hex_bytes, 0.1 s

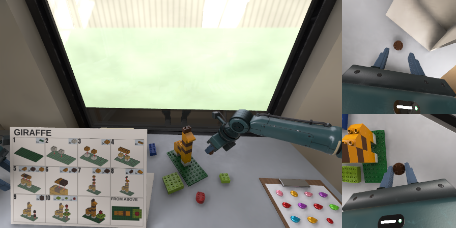R 172 437 434, -24 91 34, 80 -1 61, 30. L -554 442 295, 19 98 8, 37 0 -93, 51. Base. Camera 1258, 0 52 86, 100 0 0

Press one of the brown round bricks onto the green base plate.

7A96B87E37C980A874FFF800800800800800800884800800800
